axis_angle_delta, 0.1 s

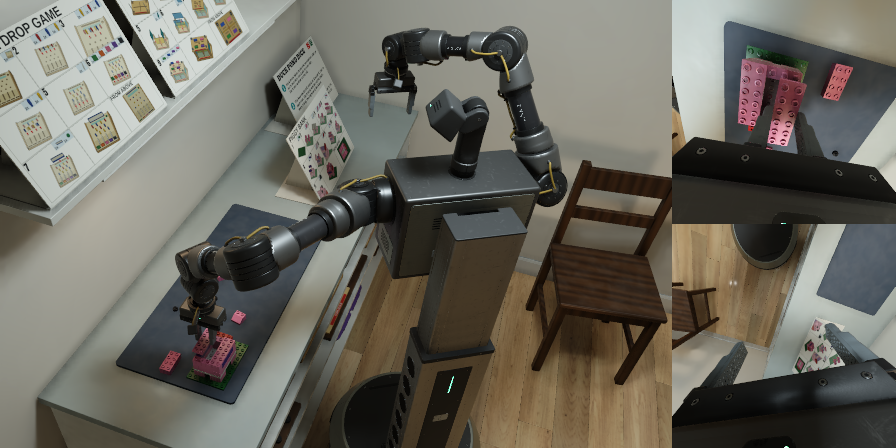R 453 60 1299, 0 0 -100, 0 100 0, 110. L -5 669 915, 0 0 -100, 52 85 0, 31. Base. Camera -1102 649 2266, 73 -21 -66, -22 -97 6

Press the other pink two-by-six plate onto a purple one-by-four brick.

right position: 0.0 0.0 0.0
left position: -0.7 0.1 -1.1; rotation: -0.11 -0.32 -0.94 0.4; gripper: 0.0
